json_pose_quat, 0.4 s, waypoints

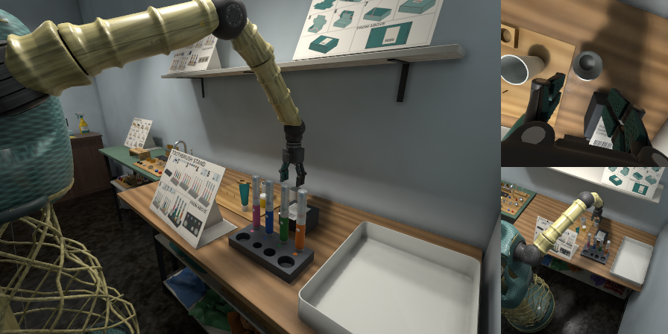R 857 -455 941, -1 1 -100, -7 -100 -1, 72. Base. Camera 7 -945 1335, 72 62 -32, 65 -76 -2
{"arm": {"position": [0.857, -0.455, 0.941], "rotation": [0.003, -0.999, 0.037, 0.003], "gripper": 0.072}, "base": [0.000, 0.000, 0.000]}

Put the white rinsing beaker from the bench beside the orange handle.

{"arm": {"position": [0.895, -0.454, 0.915], "rotation": [0.001, -0.999, 0.040, -0.003]}}
